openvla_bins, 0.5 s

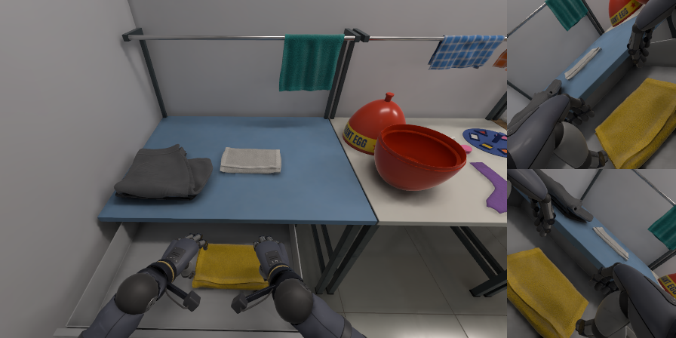R 24 267 629, -7 53 85, -23 -83 50, 59, tips 15 10 125, 21 84 126, 4 84 126, -12 85 122, -27 87 109. L -162 263 634, 9 53 84, -30 82 -49, 60, tips 15 -9 124, 21 -84 125, 4 -84 125, -12 -84 122, -28 -86 110. Base. Head 0 42. Camera 1392, 0 -74 -67

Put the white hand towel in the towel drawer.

139 48 133 149 124 132 158 128 128 128 128 128 128 128 128 128 128 128 128 128 128 128 140 48 133 150 133 122 160 128 128 128 128 128 128 128 128 128 128 128 128 128 128 128 128 128 128 128 128
